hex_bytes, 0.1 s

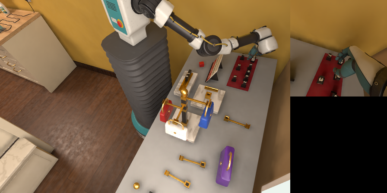R 512 848 856, -24 95 18, 60 0 80, 27, tips 15 26 124, 24 68 125, 7 68 126, -10 40 66, -22 39 59. Base. Camera 930, -15 79 59, 98 19 0

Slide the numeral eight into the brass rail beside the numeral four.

7E78497E681374E7DDB7E800800800800800800800800800800800800800800800800800800
